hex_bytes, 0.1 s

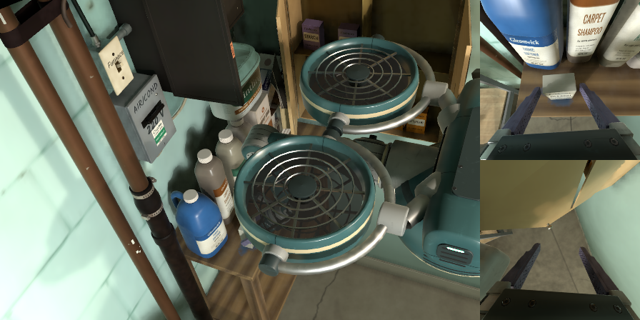R 447 929 876, -15 99 9, 80 7 60, 80. L -170 1200 875, -59 77 25, 38 0 92, 80. Camera 2107, -12 71 69, 99 17 0

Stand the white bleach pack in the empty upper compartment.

8008008008008008000007FA801857800800800800
